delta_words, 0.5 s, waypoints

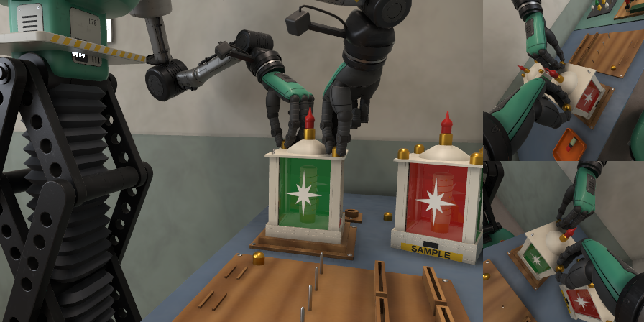R 153 54 613, 0 100 0, -6 0 100, 13, tips 15 32 124, 24 60 126, 6 60 126, -10 40 66, -21 39 59. L 86 55 745, 0 100 0, -67 0 74, 13, tips 15 -32 124, 24 -60 126, 7 -60 126, -10 -40 66, -22 -39 60. Base. Camera 1028, 0 13 99, 100 0 0

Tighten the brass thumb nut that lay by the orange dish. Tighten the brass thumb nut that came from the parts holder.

R right 0 cw 34 close 13t502522491i497489496m499489495r500500497l501500497 L near 1 tipaway 1 cw 34 close 13t503479492i498511496m499510495r500500495l502499495 B500500500
